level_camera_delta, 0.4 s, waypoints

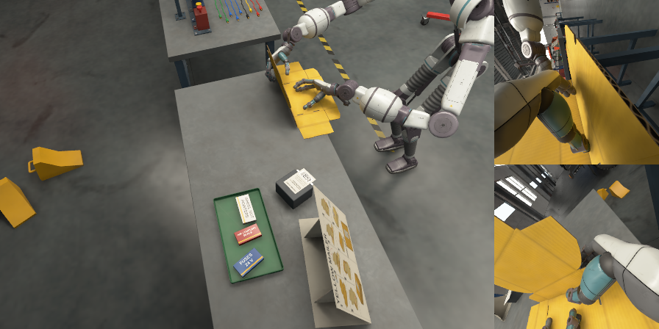R 76 1272 1495, 15 29 -95, -94 33 -5, 60, tips 22 18 153, 29 98 154, 6 98 154. L 187 1332 1377, -88 44 -17, 22 8 -97, 117, tips 18 10 151, 30 -124 155, 6 -130 154. Base. Camera 2149, -6 81 58, 100 8 0

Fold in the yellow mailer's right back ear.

R494509519513496508495t500506500i500497500m500498500 L499511497498499496485t508497501i506511502 B500500500
